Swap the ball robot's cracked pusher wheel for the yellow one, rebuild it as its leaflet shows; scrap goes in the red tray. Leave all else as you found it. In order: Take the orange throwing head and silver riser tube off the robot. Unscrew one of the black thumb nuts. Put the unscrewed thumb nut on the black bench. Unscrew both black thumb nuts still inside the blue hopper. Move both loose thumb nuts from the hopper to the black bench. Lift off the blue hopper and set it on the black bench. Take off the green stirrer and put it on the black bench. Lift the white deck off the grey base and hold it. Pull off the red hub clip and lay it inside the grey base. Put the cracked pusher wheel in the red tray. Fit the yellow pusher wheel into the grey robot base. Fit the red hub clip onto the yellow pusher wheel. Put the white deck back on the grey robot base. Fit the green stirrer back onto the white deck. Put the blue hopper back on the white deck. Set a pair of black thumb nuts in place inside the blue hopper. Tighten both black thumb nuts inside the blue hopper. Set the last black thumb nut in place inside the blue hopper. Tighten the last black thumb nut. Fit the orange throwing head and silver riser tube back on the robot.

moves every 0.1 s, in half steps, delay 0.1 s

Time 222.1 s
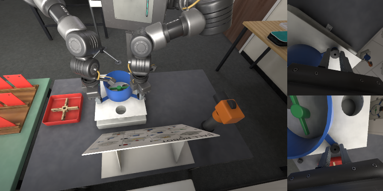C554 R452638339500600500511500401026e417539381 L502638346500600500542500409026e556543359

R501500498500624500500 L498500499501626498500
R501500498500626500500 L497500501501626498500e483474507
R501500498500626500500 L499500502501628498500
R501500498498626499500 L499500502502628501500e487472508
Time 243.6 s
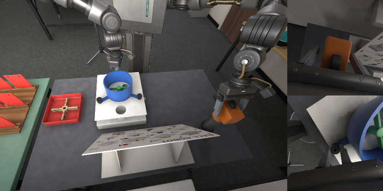C554 R471638385500600500492500400026e420535382 L589613310506591459401500486088e619536386

hold
R500506500500546500500
R500506500500592500500
R500506500500626500500
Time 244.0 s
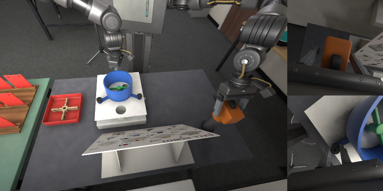C554 R471638385500600500477500403026e420535382 L589613310506591459401500486088e619536386

R500506500500630500500
R499506502501630498500e491516497
R499506502501628498500
R499506502500628500500 L500500500
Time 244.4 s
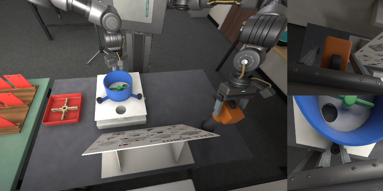C554 R471638385500600500413500451026e418538382 L589613310506591459401500486088e619536386

R501506503502630501500
R501504503500628500500
R501504503500628500500e495512496
R502504501501628498500
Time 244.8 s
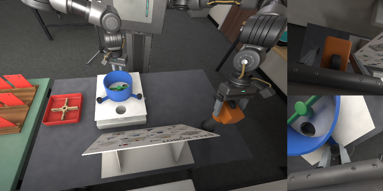C554 R471638385500600499405500532025e417541381 L588613310506591459401500486088e619536386

R502504501501628498500
R502504501501628498500
R502504501501628498500e499518497
R504504501501628498500e496508499
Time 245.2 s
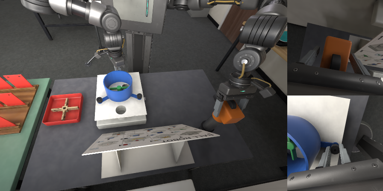C554 R471638385500600500460500592025e416543381 L588613310506591459401500486088e619536386

R504504501501630498500e506490502
R504504499501630498500
R503502499501630498500e502502501
R503502499498628499500
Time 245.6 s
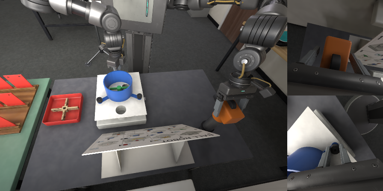C554 R471638385500600500541500591025e416543381 L588613310506591459401500486088e619536386

R503502499498622499500
R503502499498582499500
R503502499498540499500
hold
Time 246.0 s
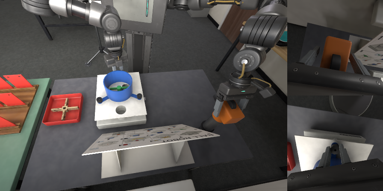C554 R471638385500600500588500547025e416545380 L588613310506591459401500486088e619536386

hold
hold
R500500500500500500500
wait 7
R501500498500494500515
R503502499498482499500
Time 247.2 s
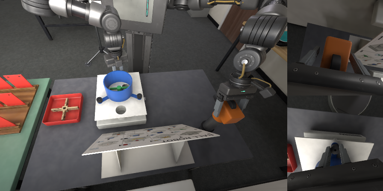C554 R471638385500600500589500545025e415545380 L589613310506591459401500486088e619536386

R503502499498444499500
R500500500498406499500
R500500500500380500500e508486503
R500500500500374500500
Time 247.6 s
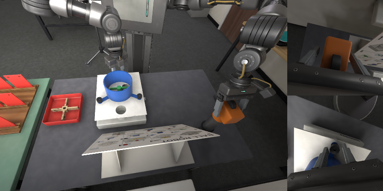C554 R471638385500600500570500571040e416545380 L589613310506591459401500486088e619536386

R500500500499370502500
R500500500500372500500
R500500500500374500500e508486503
R498500499500372500500
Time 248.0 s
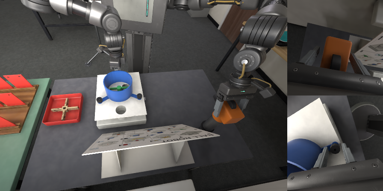C554 R471638385500600500495500600040e417542381 L589613310506591459401500486088e619536386

R499498502500372500500
R499500502499372502500e508484503
R500500500500374500500
R500500500498372499500
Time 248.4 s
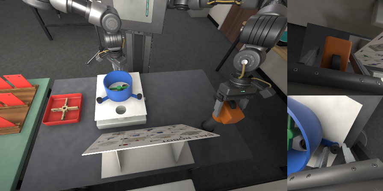C554 R471638385500600500423500564040e418540381 L589613310506591459401500486088e619536386

R500500500500374500500e505484504
R500500500500374500500
R500498500500374500500
R500498500500370500500
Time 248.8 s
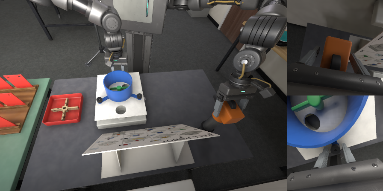C554 R471639385500600500401500486040e419537382 L588613310506591459401500486088e619536386

R499500502500372500500e509484503
R499500502500372500500
R500500500500374500500
R500500500500374500500
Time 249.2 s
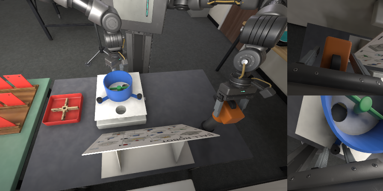C554 R471638385500600500444500417040e420534382 L589613310506591459401500486088e619536386

R500500500500372500500e511484506
R498500499500372500500
R500500500500372500500
R500498500500372500500
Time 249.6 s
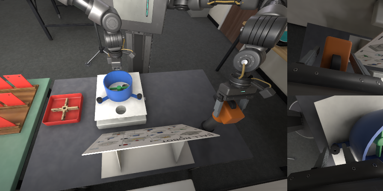C554 R471639385500600500523500403040e422531383 L589613310506591460401500486088e619536386

R499500502500372500500e513486505
R499500502500372500500
R500500500500374500500
R500500500500382500500
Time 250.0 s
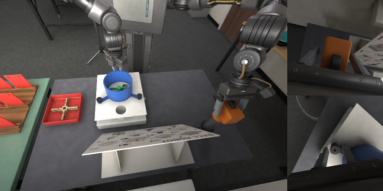C554 R471638385500600500588500452040e424529384 L589613310506591459401500486088e619536386

R500500500500420500500e509488505
R500500500500462500500
hold
R500498500
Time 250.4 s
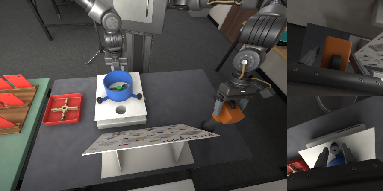C554 R471639385500600500600500507040e425527385 L589613310506591460401500486088e619536386

hold
R498498499500504500460
R497498501500508500500
R497496501500536500500
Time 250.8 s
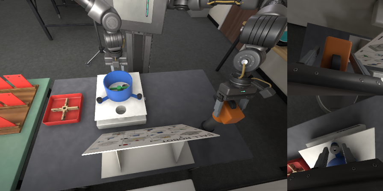C554 R471638385500600500600500506040e425527385 L589613310506591459401500486088e619536386

R499498502500576500500
R500500500500610500500
R500500500498624499500e491512495
R500500500498628499500
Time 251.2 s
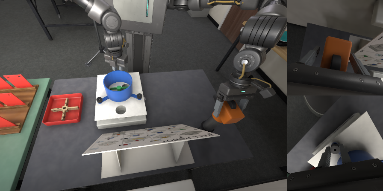C554 R471638385500600500590500457026e424528384 L589613310506591459401500486088e619536386

R500500500500628500500
R500500500501628498500e489512496
R500500500499628497500
R500500500498628499500
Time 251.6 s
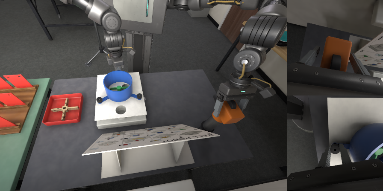C554 R471638385500600500528500404026e422531383 L589613310506591459401500486088e619536386

R500500500500626500500
R500500500500626500500e491512497
R500500500498626499500
R500500500498628499500
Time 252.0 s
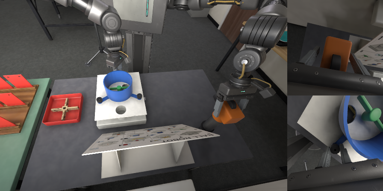C554 R471638385500600500448500414026e420533383 L589613310506591459401500486088e619536386

R500500500500628500500
R500500500500628500500e497510497
R500500500498628499500
R500500500498628499500
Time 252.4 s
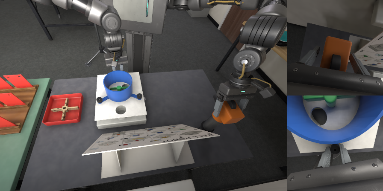C554 R471638385500600500404500470026e419536382 L589613310506591459401500486088e619536386

R500500500500628500500
R500500500501628498500e494512498
R500500500501628498500
R500500500500628500500
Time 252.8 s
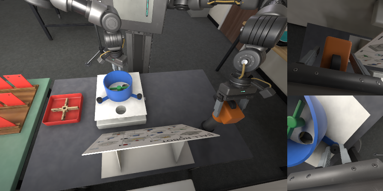C554 R471638385500600500420500560026e418539381 L588613310506591459401500486088e619536386

R500500500500628500500
R500500500498628499500e494512498
R500500500498626499500
R500500500498628499500
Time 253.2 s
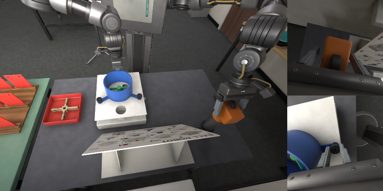C554 R471638385500600500490500599026e417541381 L589613310506591459401500486088e619536386

R500500500499630497500e496514499
R500500500499630497500
R500500500498628499500
R500500500500602500500
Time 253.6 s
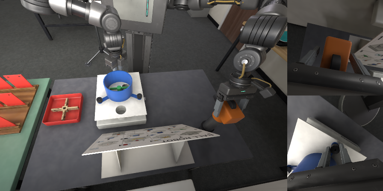C554 R471638385500600500568500574026e416544380 L589613310506591459401500486088e619536386

R500500500500558500500
hold
hold
hold
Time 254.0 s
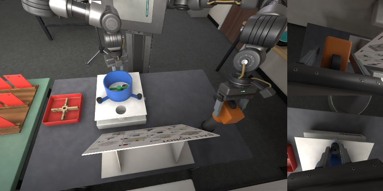C554 R471638385500600500589500545026e415546380 L589613310506591459401500486088e619536386

R500500500500494500513
R500500500500482500500
R500500500500444500500e506490502
R500500500500404500500
R500500500500378500500
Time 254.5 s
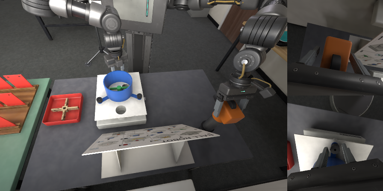C554 R471638385500600500582500557039e415545380 L589613310506591459401500486088e619536386

R499498502500372500500e503484503
R499498502500372500500
R500500500500374500500
R500500500500372500500e508484503
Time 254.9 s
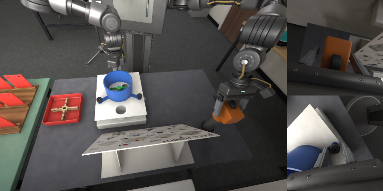C554 R471638385500600500516500599039e416542381 L589613310506591459401500486088e619536386

R500500500500372500500
R500500500500372500500
R500500500500374500500
R500498500498374499500e505484504
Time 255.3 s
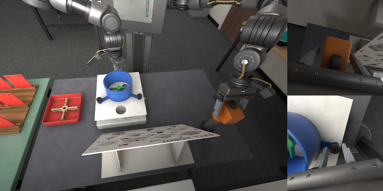C554 R471638385500600500437500578039e417540381 L589613310506591459401500486088e619536386

R500498500498372499500
R497500501500372500500
R499500502500372500500e511486504
R500500500500372500500
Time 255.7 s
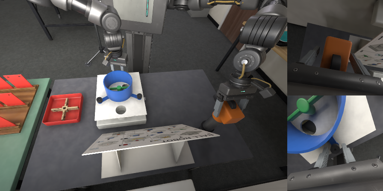C554 R471638385500600500400500507039e418537382 L589613310506591459401500486088e619536386

R500500500500374500500
R500500500500374500500
R500500500500372500500e507482505
R500500500500374500500
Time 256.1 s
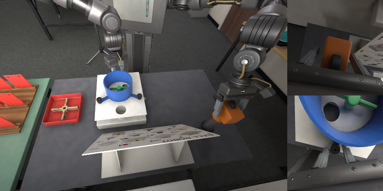C554 R471638385500600500428500430039e420535382 L589613310506591459401500486088e619536386

R498500499500372500500
R499500502500374500500
R499500502500372500500e507482505
R500498500500372500500
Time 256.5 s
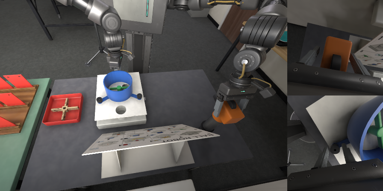C554 R471638385500600500503500400039e421532383 L589613310506591459401500486088e619536386

R500498500500372500500
R500500500500374500500
R500500500500374500500e509482505
R498500499500372500500
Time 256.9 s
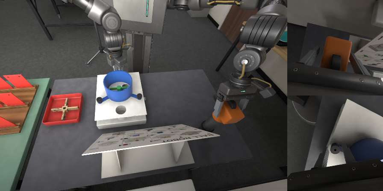C554 R471638385500600500576500435039e423529384 L589613310506591459401500486088e619536386

R500500500500380500500
R500500500500420500500
R500500500500464500500
R500500500500492500500
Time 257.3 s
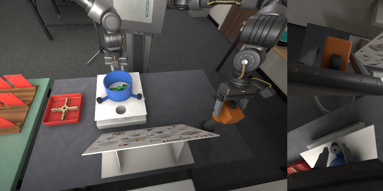C554 R471638385500600500600500504039e425527385 L589613310506591459401500486088e619536386

hold
hold
R500498500500506500460
R500498500500518500500
